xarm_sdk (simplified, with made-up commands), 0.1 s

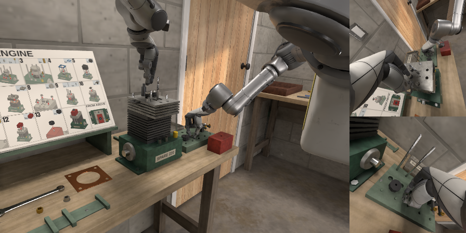R 625 -260 44, 0 0 -100, 100 -1 0, 1, tips 17 39 134, 18 63 135, 7 49 68, -11 46 60. L 611 15 312, 0 0 -100, -56 83 0, 8, tips 16 -33 134, 16 -68 135, 7 -47 80, -11 -43 71. Base. Camera 42 512 422, 64 -71 -29, -73 -68 6
right.set_servo_cartesian([624.8, -260.1, 44.1, 179.9, 0.0, 89.6])
right.set_gripper_position(9)
right.move_thumb(16.6, 38.5, 133.6)
right.move_index(17.8, 62.9, 135.3)
right.move_middle(6.6, 48.6, 68.1)
right.move_ring(-10.7, 46.3, 60.0)
left.set_servo_cartesian([611.1, 15.4, 311.9, -179.9, -0.2, -146.2])
left.set_gripper_position(66)
left.move_thumb(15.7, -33.2, 133.8)
left.move_index(16.4, -68.1, 135.4)
left.move_middle(6.9, -46.8, 80.3)
left.move_ring(-10.8, -43.3, 71.2)
base.move(0.0, 0.0, 0.0)

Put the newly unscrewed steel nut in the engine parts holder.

right.set_servo_cartesian([624.7, -260.1, 43.3, 180.0, 0.0, 89.4])
right.set_gripper_position(0)
right.move_thumb(16.6, 39.0, 133.1)
right.move_index(17.8, 61.9, 134.8)
right.move_middle(6.6, 48.6, 68.0)
right.move_ring(-10.7, 45.4, 60.7)
left.set_servo_cartesian([610.7, 15.7, 290.6, -180.0, -0.2, -146.2])
left.set_gripper_position(68)
left.move_thumb(16.0, -32.9, 133.9)
left.move_index(16.1, -68.6, 135.2)
left.move_middle(6.8, -47.3, 80.3)
left.move_ring(-10.9, -43.2, 71.5)
base.move(0.0, -0.1, 0.0)
